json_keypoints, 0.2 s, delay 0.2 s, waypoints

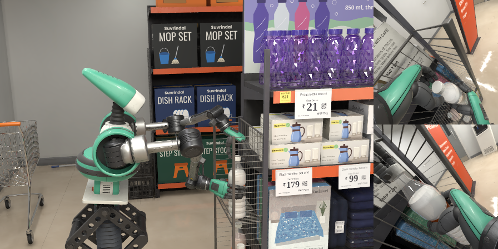R 581 -47 145, 94 27 -21, 27 -96 -1, 57, tips 15 16 124, 21 90 128, 4 85 125, -12 87 122, -28 89 109. L 567 -51 290, 0 -1 -100, -88 48 0, 48, tips 15 -16 124, 21 -79 126, 4 -79 125, -12 -75 122, -28 -78 109. Camera 119 -1809 832, 12 97 -21, 99 -13 -2
{"right": {"points": [467.8, -79.3, 171.0, 570.1, -10.4, 145.5, 590.9, -84.1, 145.1], "thumb": [15.2, 16.0, 124.0], "index": [20.8, 89.9, 127.6], "middle": [4.1, 85.5, 125.5], "ring": [-12.3, 87.1, 121.6], "little": [-27.5, 88.7, 109.3]}, "left": {"points": [567.6, -50.6, 409.8, 537.8, -35.0, 289.8, 597.1, -67.6, 289.8], "thumb": [14.6, -16.2, 124.5], "index": [21.1, -79.3, 125.6], "middle": [4.2, -78.6, 124.6], "ring": [-12.4, -75.1, 121.8], "little": [-28.0, -78.0, 109.4]}}

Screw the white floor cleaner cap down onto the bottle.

{"right": {"points": [468.4, -79.1, 170.7, 573.1, -17.8, 145.8, 589.5, -77.0, 145.0], "thumb": [14.8, 45.5, 117.8], "index": [20.8, 82.7, 128.0], "middle": [4.5, 72.5, 124.0], "ring": [-12.6, 83.4, 121.5], "little": [-27.7, 89.7, 109.4]}, "left": {"points": [567.6, -51.8, 409.8, 534.4, -50.7, 289.8, 600.7, -53.6, 289.8], "thumb": [14.5, -15.8, 124.3], "index": [21.1, -76.8, 125.5], "middle": [4.3, -77.7, 125.1], "ring": [-12.4, -77.2, 121.8], "little": [-28.0, -78.6, 109.3]}}
